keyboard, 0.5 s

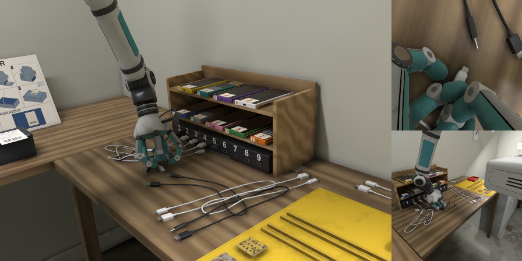R -130 455 968, 18 89 -42, -98 15 -8, 24, tips 0 -30 132, -21 7 91, 11 13 130, 14 0 116, 11 -10 115. Base. Camera 459, -2 34 94, 100 7 0

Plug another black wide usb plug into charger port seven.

> d8 f6 w4 i1 l1 x4
